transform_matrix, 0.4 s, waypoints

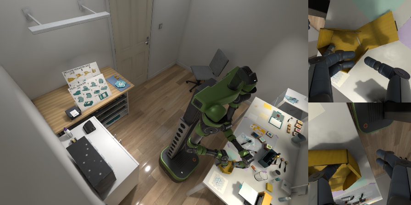R 339 51 789, -17 29 -94, -96 15 22, 78, tips 0 -47 145, 12 48 147, -12 48 146. L 471 123 812, -25 -18 -95, 77 56 -31, 19, tips 0 19 130, 12 -18 130, -12 -18 130. Base. Camera 182 -910 2278, -44 48 -76, 65 75 10
right matrix: -0.201 -0.965 -0.170 0.339 -0.945 0.145 0.294 0.051 -0.259 0.220 -0.941 0.789; gripper: 0.078; thumb: 0.000 -0.047 0.145; index: 0.012 0.048 0.147; middle: -0.012 0.048 0.146
left matrix: -0.593 0.766 -0.249 0.471 0.806 0.563 -0.185 0.123 -0.001 -0.310 -0.951 0.812; gripper: 0.019; thumb: 0.000 0.019 0.130; index: 0.012 -0.018 0.130; middle: -0.012 -0.018 0.130
base: 0.000 0.000 0.000

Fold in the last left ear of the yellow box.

right matrix: -0.196 -0.962 -0.189 0.338 -0.946 0.135 0.294 0.050 -0.257 0.237 -0.937 0.785; gripper: 0.083; thumb: 0.000 -0.052 0.146; middle: -0.012 0.048 0.147
left matrix: -0.591 0.769 -0.245 0.471 0.807 0.560 -0.188 0.123 -0.008 -0.309 -0.951 0.797
